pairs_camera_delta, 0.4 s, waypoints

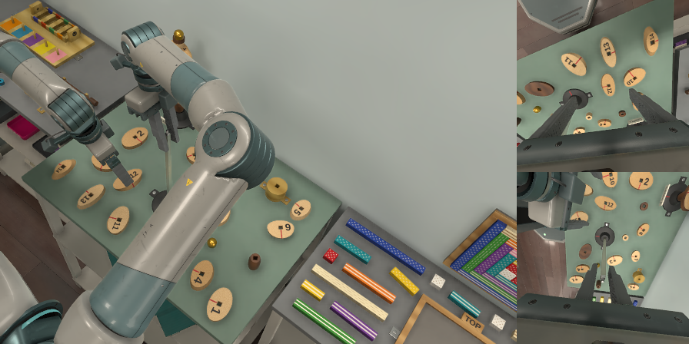R -207 -71 1135, 5 68 74, 60 -61 52, 25. L -371 -20 1264, 8 42 90, -65 -66 37, 118. Base. Camera 1199, 13 -57 -81

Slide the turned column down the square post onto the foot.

R: position x=+10 y=+0 z=-9 rotation rx=+0.2 ry=-0.6 rz=+0.2 | L: position x=+0 y=+0 z=+0 rotation rx=-0.1 ry=-0.1 rz=+0.3 | base forward=-1 left=+0 turn_left=+0.0
